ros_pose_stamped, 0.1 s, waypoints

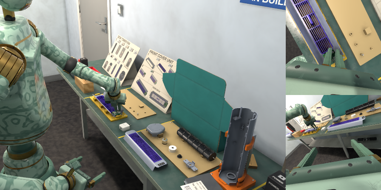R 295 -255 74, 66 71 -25, 68 -71 -20, 110. L 483 245 45, 18 40 -90, 92 -40 1, 12. Base. Camera 279 -1115 814, 22 87 -44, 97 -24 2
right_pose: {position: {x: 0.2951, y: -0.2550, z: 0.0743}, orientation: {x: -0.753, y: -0.239, z: -0.534, w: 0.300}}
right_gripper: {position: 0.1100}
left_pose: {position: {x: 0.4826, y: 0.2450, z: 0.0452}, orientation: {x: -0.815, y: -0.536, z: -0.188, w: 0.119}}
left_gripper: {position: 0.0121}
base: {forward: 0.0000, left: 0.0000, turn_left: 0.000}

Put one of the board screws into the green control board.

right_pose: {position: {x: 0.2950, y: -0.2547, z: 0.0747}, orientation: {x: -0.753, y: -0.239, z: -0.534, w: 0.300}}
left_pose: {position: {x: 0.4825, y: 0.2450, z: 0.0451}, orientation: {x: -0.813, y: -0.538, z: -0.187, w: 0.123}}
base: {forward: 0.0000, left: 0.0002, turn_left: 0.000}
